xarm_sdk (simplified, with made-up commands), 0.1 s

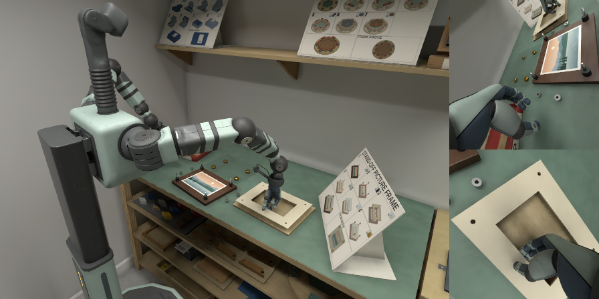R 484 -343 894, -72 -4 -70, 70 4 -72, 4, tips 13 33 103, 20 50 105, 5 50 104, -8 35 47. L 434 234 970, 0 1 -100, -83 56 0, 32, tips 13 -17 104, 20 -62 105, 6 -61 105, -8 -33 56. Base. Camera -276 -909 1617, 62 65 -43, 72 -69 -1
right.set_servo_cartesian([483.7, -342.7, 893.9, -134.2, -0.4, 93.2])
right.set_gripper_position(39)
right.move_thumb(13.3, 33.4, 102.8)
right.move_index(19.7, 50.0, 104.9)
right.move_middle(4.7, 49.5, 104.4)
right.move_ring(-8.5, 35.4, 47.3)
left.set_servo_cartesian([434.0, 233.7, 969.5, 179.8, 0.5, -124.3])
left.set_gripper_position(335)
left.move_thumb(12.6, -17.1, 104.4)
left.move_index(20.4, -61.6, 105.5)
left.move_middle(5.5, -61.3, 105.1)
left.move_ring(-8.3, -33.5, 55.7)
base.move(0.0, 0.0, 0.0)

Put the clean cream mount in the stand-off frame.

right.set_servo_cartesian([484.1, -342.8, 894.2, -134.3, -0.4, 93.2])
right.set_gripper_position(46)
right.move_thumb(13.3, 31.4, 103.8)
right.move_index(19.5, 48.6, 104.5)
right.move_middle(5.8, 49.5, 104.4)
right.move_ring(-8.5, 35.4, 48.3)
left.set_servo_cartesian([434.1, 233.7, 969.4, 179.8, 0.5, -124.3])
left.set_gripper_position(337)
left.move_thumb(12.7, -16.9, 104.4)
left.move_ring(-8.3, -33.4, 55.7)
